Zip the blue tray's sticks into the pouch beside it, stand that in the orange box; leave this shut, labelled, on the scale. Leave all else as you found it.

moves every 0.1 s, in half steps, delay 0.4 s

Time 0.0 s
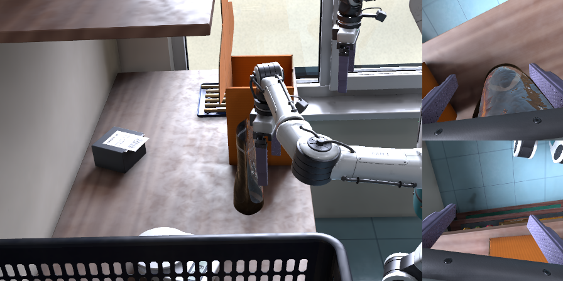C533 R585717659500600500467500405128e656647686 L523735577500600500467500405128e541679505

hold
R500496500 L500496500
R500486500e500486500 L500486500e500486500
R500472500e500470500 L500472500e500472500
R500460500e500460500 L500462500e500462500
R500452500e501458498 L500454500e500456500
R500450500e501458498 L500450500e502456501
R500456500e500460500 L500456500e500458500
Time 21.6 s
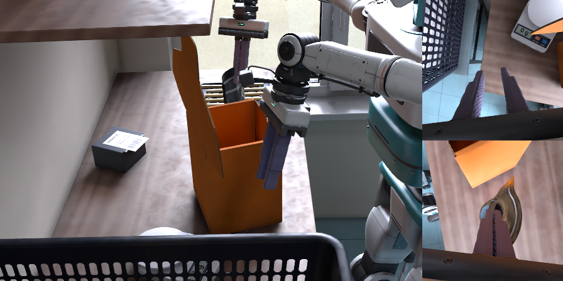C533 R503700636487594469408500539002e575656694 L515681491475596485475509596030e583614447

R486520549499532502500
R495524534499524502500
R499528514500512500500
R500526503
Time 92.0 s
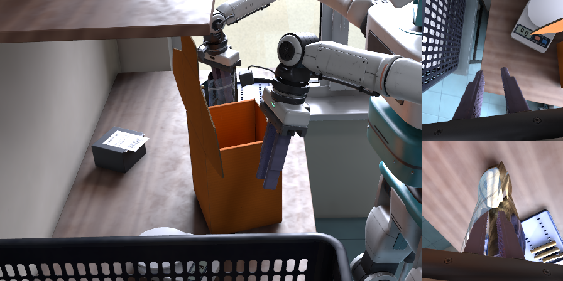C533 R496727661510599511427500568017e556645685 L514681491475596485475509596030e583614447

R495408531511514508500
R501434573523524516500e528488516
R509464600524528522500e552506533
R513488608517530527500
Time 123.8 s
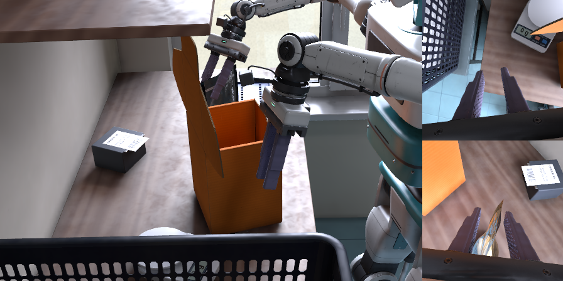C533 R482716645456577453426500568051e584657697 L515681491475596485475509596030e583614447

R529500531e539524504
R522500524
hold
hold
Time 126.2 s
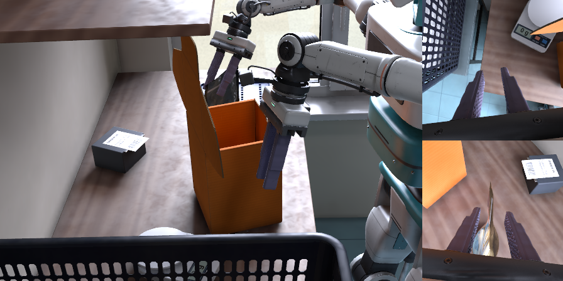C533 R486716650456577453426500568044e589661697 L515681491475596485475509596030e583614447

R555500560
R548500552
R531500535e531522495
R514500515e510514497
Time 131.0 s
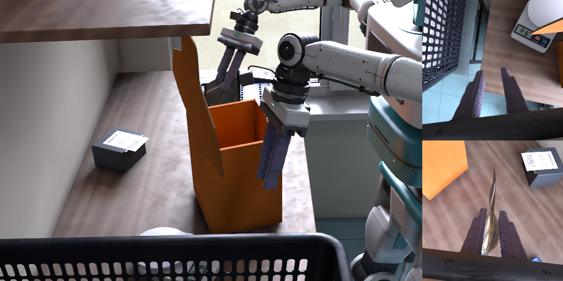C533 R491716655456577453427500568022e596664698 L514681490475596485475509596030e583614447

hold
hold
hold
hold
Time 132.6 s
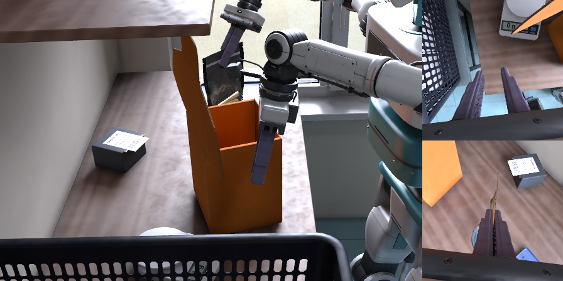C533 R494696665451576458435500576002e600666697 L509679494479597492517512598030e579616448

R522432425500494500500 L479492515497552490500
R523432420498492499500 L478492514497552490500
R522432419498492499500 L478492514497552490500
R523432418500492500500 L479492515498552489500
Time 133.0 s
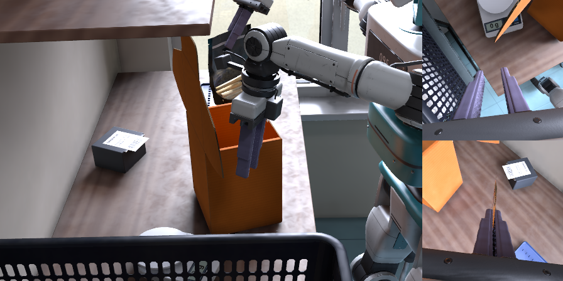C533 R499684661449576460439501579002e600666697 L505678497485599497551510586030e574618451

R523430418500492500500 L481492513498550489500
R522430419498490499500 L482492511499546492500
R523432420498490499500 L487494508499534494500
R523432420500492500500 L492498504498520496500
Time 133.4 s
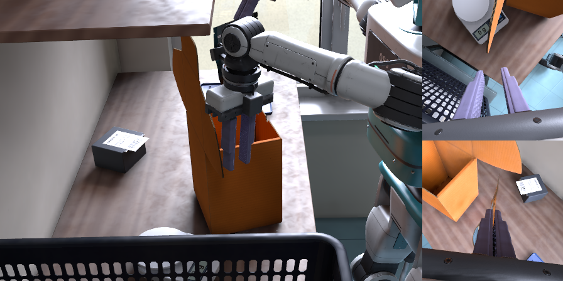C533 R504668643451576457435501576002e594661698 L500676501492600500581506559030e567620456

R518436417500492500500 L496498502498510499500
R513446418498492499500e452444478
R503456418497494500500 Le503494502
R496466418499496502500 L500500500
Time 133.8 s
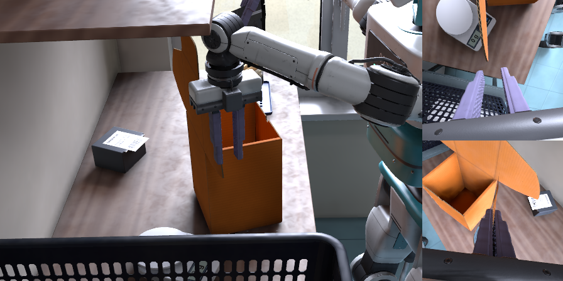C533 R509653625455577454430501571002e581652696 L497675503499600500595501532030e561621463

R485482415500496500500
R475492415500496500500
R466506414499496502500
R459516413e456468455
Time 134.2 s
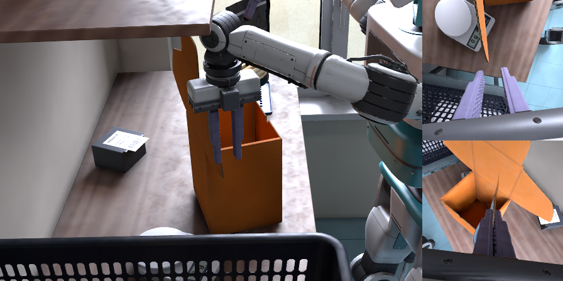C533 R511641604457577452426501567002e567636688 L497674503499600500596501529030e560621465

R454522417499498502500e455472453
R455524423e456478451
R465522443
R477514464
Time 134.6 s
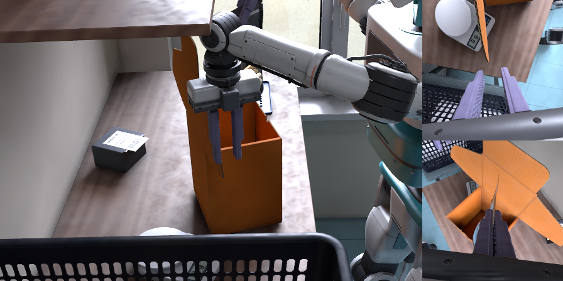C533 R505641587459577452424501566002e558629681 L497674503499600500596501529030e560621465

R489504485
hold
hold
hold
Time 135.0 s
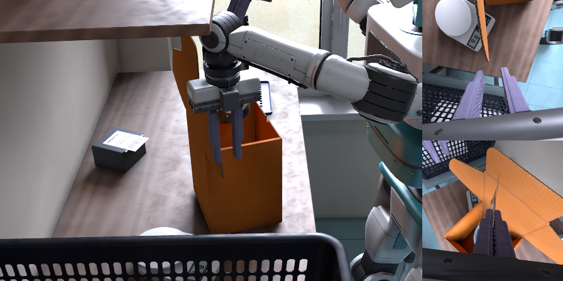C533 R496646572459577451424500565002e548624671 L496675503499600500596501529030e560621465

hold
hold
R502502501
hold
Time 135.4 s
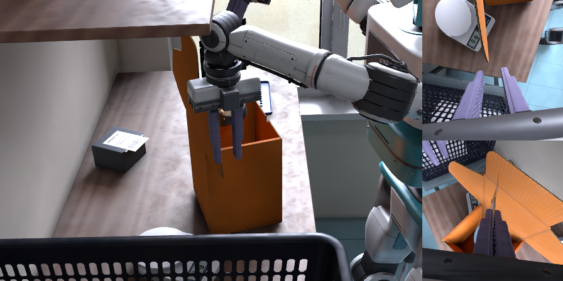C533 R495646571458577451424500565002e547624669 L497674503499600500596501529030e560621465

hold
hold
R498528499 L498500499
R498558499
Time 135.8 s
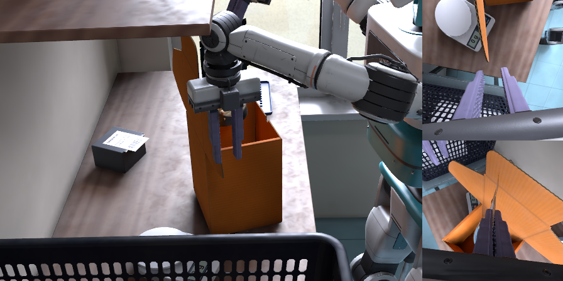C533 R495646571458577451424500565002e547624669 L497674503499600500596501529030e560621465

R497582500
R500594500 L498500499
R500600500e501534518
R500602500e501532516 L500500500
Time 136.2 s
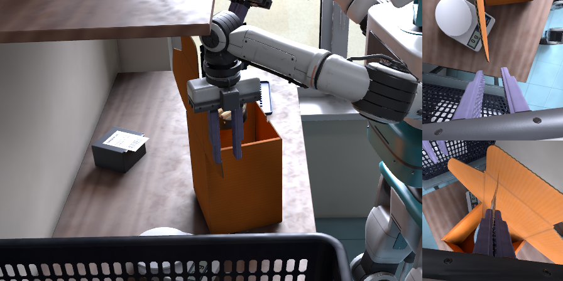C533 R495651571458577451424500565002e547625670 L496674503499600500596501529030e560621465

R500602500e497534510
R500600500
R502600501
R502600501
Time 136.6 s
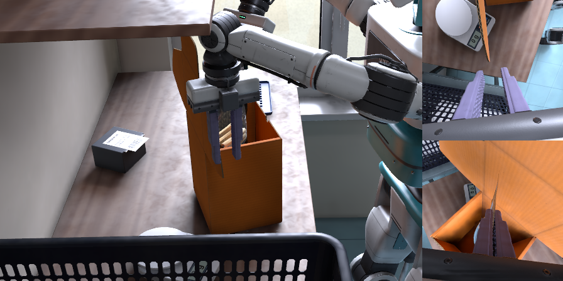C533 R495675571458577451424500565002e547634675 L496674503499600500596501529030e560621465

R500590500
R501580498e491528496
R500564500e494518498
R500548500
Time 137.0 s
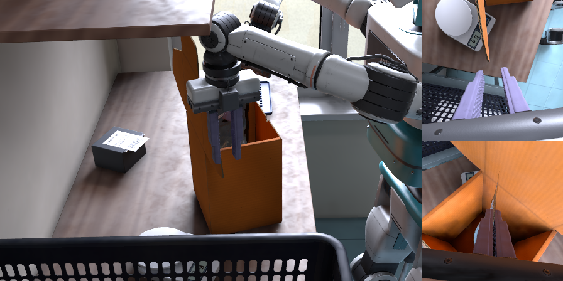C533 R495695571458577451424500565002e546641676 L496674503499600500596501529030e560621465

R500532500
R500518500500500500524
R500508500
R499502502
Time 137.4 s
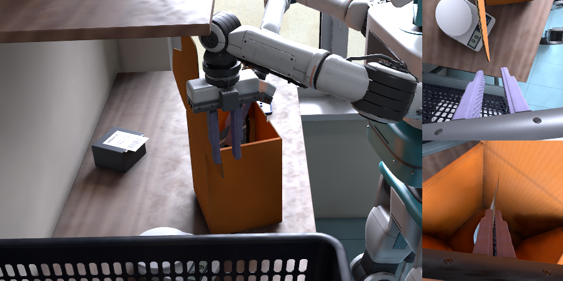C533 R495711571458577451424500565002e544647676 L496674503499600500596501529030e560621465

hold
R500496500
R500482500
R500462500
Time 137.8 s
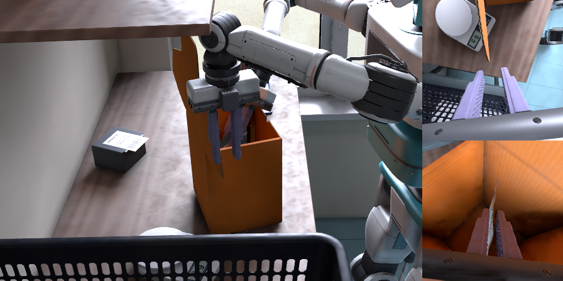C533 R495715571458576451424500565023e544650675 L496674503499600500596501529030e560621465

R499436504502500501500
R498418513503498500504
R493420530507496497500e522462514
R489432549511492495500
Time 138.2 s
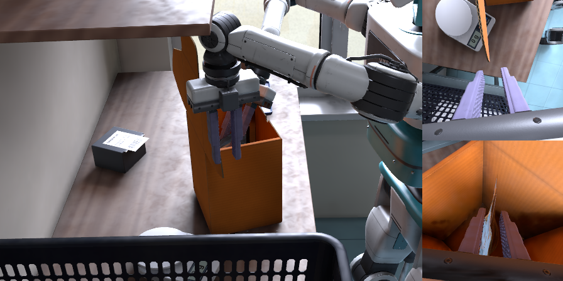C533 R495712571458576451424501565026e544649675 L496674503499600500596501529030e560621465

R484450573517488493500
R479464591521486491500
R475468598521484491500
R476472601521482491500
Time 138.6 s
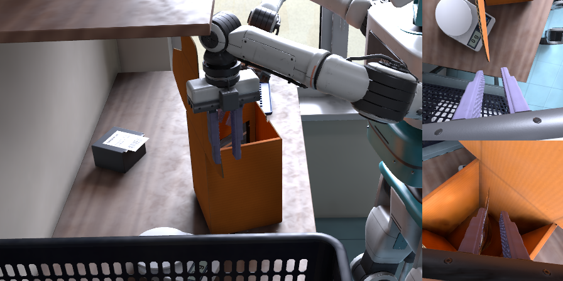C533 R494695576460579453423499563026e547643677 L496674503499600500596501529030e560621465

R473472599522480494500
R467472600521478495500
R463472599519474494500e494482491
R461472598519472494500
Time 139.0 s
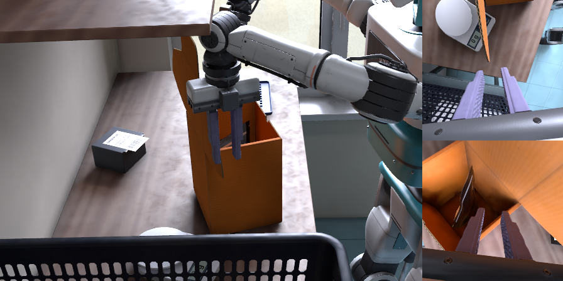C533 R489687596470587461416495553030e553641682 L496674503499600500596501529030e560621465

R456470594520468497500
R454472590518466499500
R451478574520464497500
R448484554522462496500
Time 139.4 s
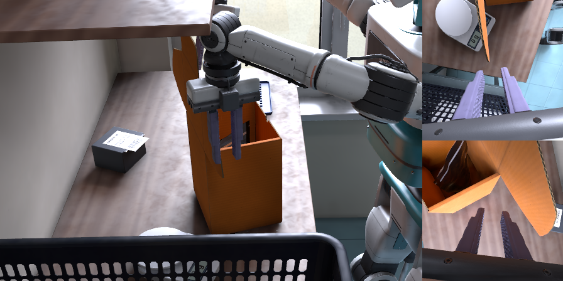C533 R482680619481593469407493536030e554639682 L496674503499600500596501529030e560621465

R450492525528462496500
R452500502531464495500
R458506487530468497500
R467508481524476498500
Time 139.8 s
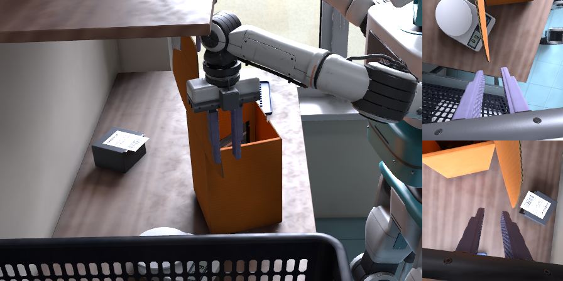C533 R473674636492597478401493509030e547635675 L496674503499600500596501529030e560621465

R482506487513488499500
hold
R499500502502500501500
hold
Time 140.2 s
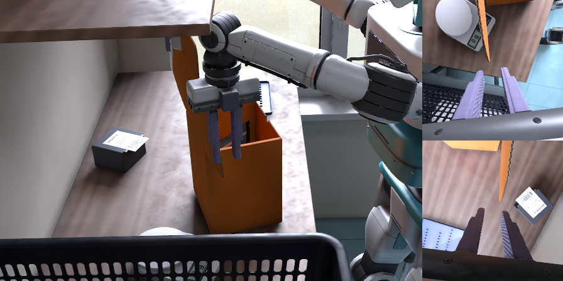C533 R463674636499600496402498482030e535630657 L496674503499600500596501529030e560621465

hold
hold
hold
R502502484 L494502518
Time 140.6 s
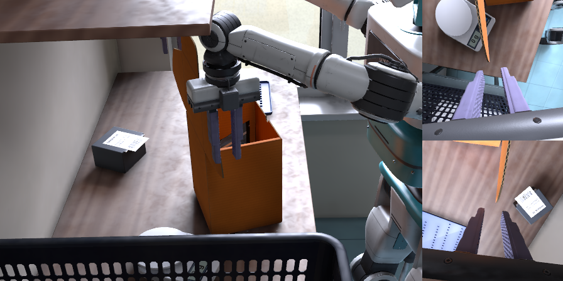C533 R462674636500600499402500478030e532629652 L496674503499600500596501529030e560621465

R507504463500498500500 L490504537
R510504448 L485502551
R514502441 L482500559
R515500439 L481500560
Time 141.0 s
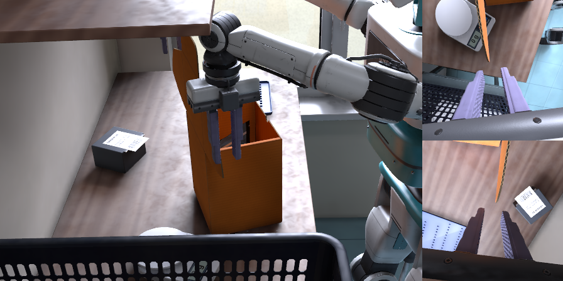C533 R462674634499600500402499479030e532629651 L496674504499600500596501529030e560621466

R513500445 L483500554
R508500461 L489500539
R505500476499500502470 L494500522500500500470
L496500509
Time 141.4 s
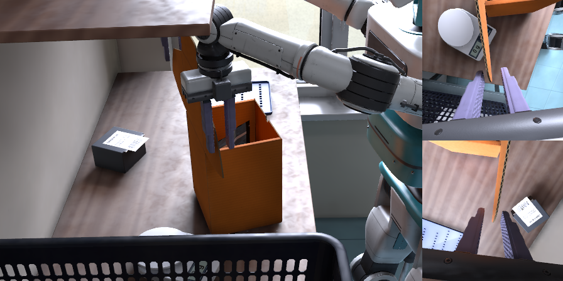C533 R465675622499600500403499478030e532629650 L492675517500600500596500529030e554621476

R501498498
hold
hold
R498500499
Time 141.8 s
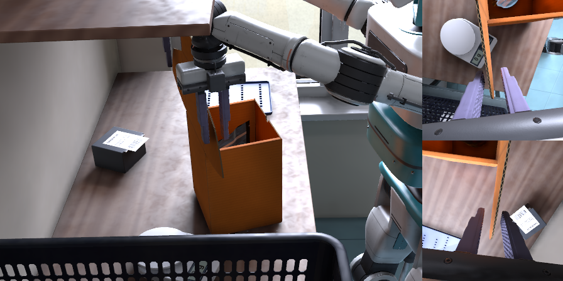C533 R466675616499600500403499478021e531629649 L490675523500600500596500529026e552621482

R500500500500502500500 L503500500500498500500
R504500501500506500500e505492504 L504500501500494500500
R509500501500510500500 L508500503500490500500
R518500503500520500500 L517500507502478501500
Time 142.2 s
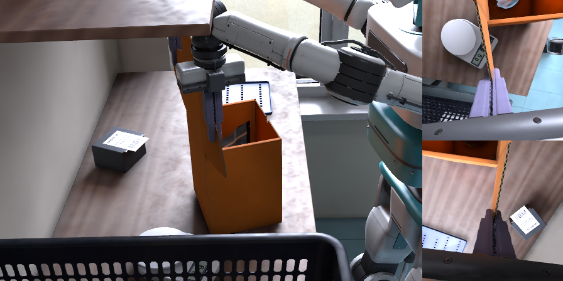C533 R466675616499600500403499478002e531629648 L490675523499600500596501529002e552621482

R528500503500532500500 L525500510502468501500
R534500500500540500500 L530500517501462498500e513484489
R538500498498544499500 L532500521501456498500e512480494
R538500495498546499500 L531500525501454498500e512482497
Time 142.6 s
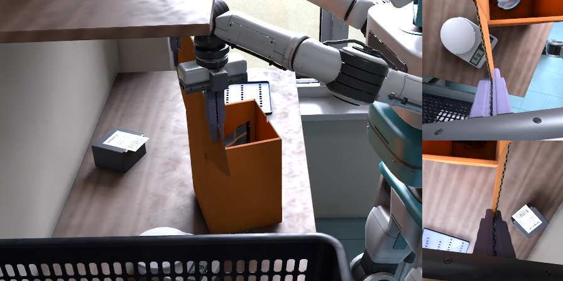C533 R468675616499600500401499484002e532628649 L492675523499600499594501535002e553621481

R539500491498546499500 L529500528501454498500
R538500488498546499500 L526500529500454500500
R538500485500546500500 L524500532500456500500
R536500481500546500500 L521500532501456498500
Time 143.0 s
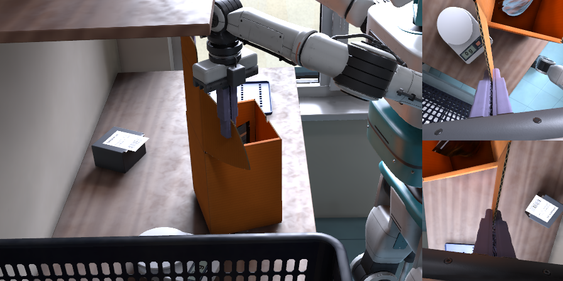C533 R475675616499600500401499515002e536627656 L499675527499600500579501562002e555617478

R532500479498546499500 L519500536501454498500
R530500475498546499500 L515500538500454500500
R529500474500546500500 L512500538500456500500
R527500470500544500500 L509500539500456500500
